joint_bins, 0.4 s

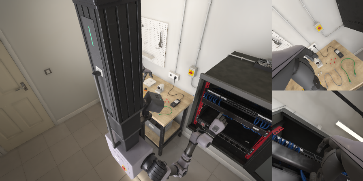R joints 35 8 117 -5 -30 20, 621 -306 537, 100 4 -6, 6 -14 99, 36, tips 16 12 114, 24 81 115, 5 43 74, -11 40 66, -27 38 59. L joints -22 146 67 -22 51 164, 593 425 516, 0 0 -100, -100 0 0, 96, tips 15 12 123, 26 -105 124, 5 -106 125, -16 -106 122, -40 -102 103. Torso joints 514. Base. Camera -280 -464 1419, 48 59 -65, 75 -66 -5

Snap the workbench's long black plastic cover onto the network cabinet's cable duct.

100 122 172 125 113 124 94 128 128 128 128 128 128 128 128 128 128 128 128 128 128 128 128 128 128 128 128 128 255 128 128 128 128 128 128 128 128 128 128 128 128 128 128 128 128 128 128 128
